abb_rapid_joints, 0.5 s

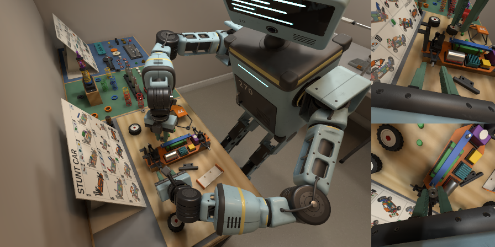R joints 121 12 -99 79 -82 83 -160, 540 -24 131, 0 0 -100, -72 69 0, 21. L joints 90 37 -72 74 124 -60 107, 589 101 88, 0 -85 -53, -100 0 -1, 30. Torso joints 424. Base. Camera 708 437 742, -35 -59 -73, -88 47 4
T_ROB_R: MoveAbsJ [121.3,11.7,-99.3,78.7,-82.0,83.4,-160.2], vmax, fine, tool0;
T_ROB_R: g_MoveTo 20.6;
T_ROB_L: MoveAbsJ [89.7,36.6,-71.6,73.8,124.1,-59.5,106.8], vmax, fine, tool0;
T_ROB_L: g_MoveTo 30.1;
Set_torso [423.9];
Set_base [0.0,0.0,0.0];

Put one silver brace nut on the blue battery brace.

T_ROB_R: MoveAbsJ [119.5,11.3,-100.5,78.3,-83.8,81.9,-160.1], vmax, fine, tool0;
T_ROB_R: g_MoveTo 0.0;
Set_base [0.1,0.1,0.0];
